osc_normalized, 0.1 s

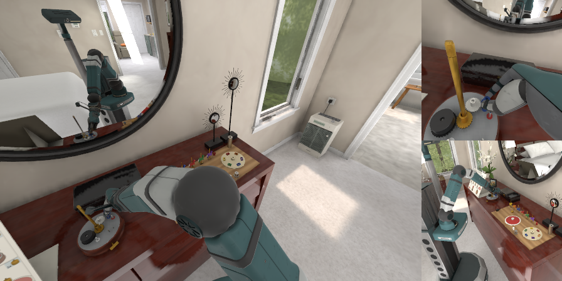R 348 589 83, -23 50 -84, 91 42 0, 2, tips 16 34 125, 16 56 126, 7 45 63. Base. Camera 27 174 675, 80 0 -60, 0 -100 0

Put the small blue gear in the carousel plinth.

[-0.001, 0.007, -0.007, 0.000, 0.000, 0.000, 1.00, 0.000, 0.000, 0.000, 0.000, 0.000, 0.000, 0.000, 0.000, 0.000, 0.000, 0.000, 0.000]
